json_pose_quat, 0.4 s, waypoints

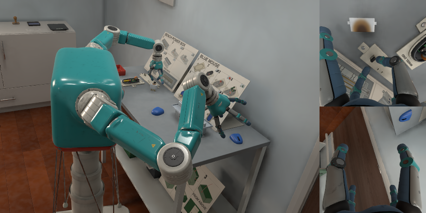R 522 -314 270, 77 -5 -64, 60 38 70, 126, tips 0 -73 123, 72 0 123, 0 72 123, -72 0 123. L 450 549 47, 0 -1 -100, -97 -25 0, 23, tips 0 18 123, 96 0 108, 0 -18 123, -93 0 111. Base. Camera -8 -1124 795, 25 84 -48, 97 -24 10
{"right": {"position": [0.522, -0.314, 0.270], "rotation": [0.366, 0.510, 0.747, 0.218], "gripper": 0.126, "thumb": [0.000, -0.073, 0.123], "index": [0.072, 0.000, 0.123], "middle": [0.000, 0.072, 0.123], "ring": [-0.072, 0.000, 0.123]}, "left": {"position": [0.450, 0.549, 0.047], "rotation": [0.002, 0.790, -0.613, 0.002], "gripper": 0.023, "thumb": [0.000, 0.018, 0.123], "index": [0.096, 0.000, 0.108], "middle": [0.000, -0.018, 0.123], "ring": [-0.093, 0.000, 0.111]}, "base": [0.000, 0.000, 0.000]}

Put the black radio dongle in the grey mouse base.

{"left": {"position": [0.449, 0.549, 0.043], "rotation": [-0.001, 0.790, -0.613, 0.006], "gripper": 0.024, "thumb": [0.000, 0.019, 0.124], "middle": [0.000, -0.019, 0.123], "ring": [-0.096, 0.000, 0.108]}}
